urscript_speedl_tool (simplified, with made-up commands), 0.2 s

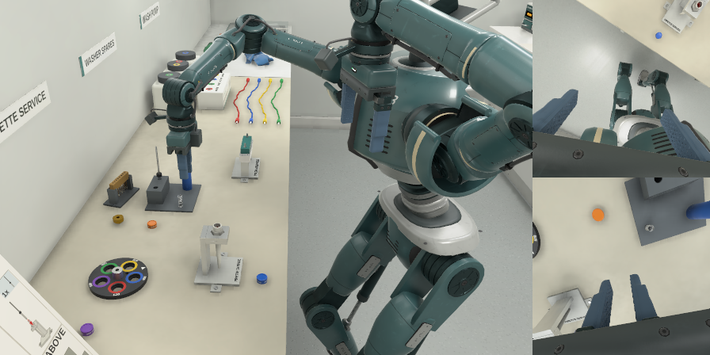R -198 590 1068, 1 100 0, 14 0 99, 25. L 166 331 753, 0 100 0, -25 0 97, 110. Base. Camera 752, 1 49 87, 100 -1 0

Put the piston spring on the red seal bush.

right: speedl(in_tool([0.118, 0.174, 0.066, 0.00, 0.00, 0.00]), a=5)
right: rq_move(198)
left: speedl(in_tool([0.000, 0.000, 0.000, 0.00, 0.00, 0.00]), a=5)
left: rq_move(0)
set_base([0.000, 0.000, 0.00])
